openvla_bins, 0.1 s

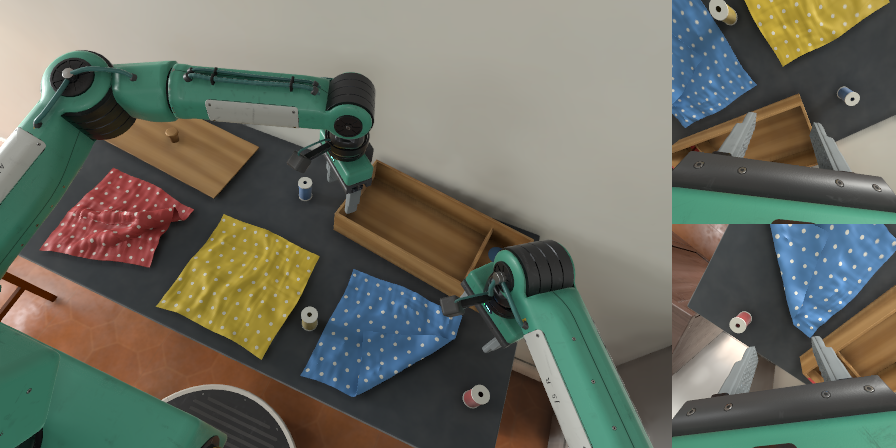R 234 168 706, -5 52 85, -42 -78 46, 67. L 11 -61 787, -5 52 85, -42 -78 45, 67. Base. Camera 1706, 5 -52 -85

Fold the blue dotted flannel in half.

129 128 134 127 135 140 138 130 137 131 127 135 140 139 128 128 128
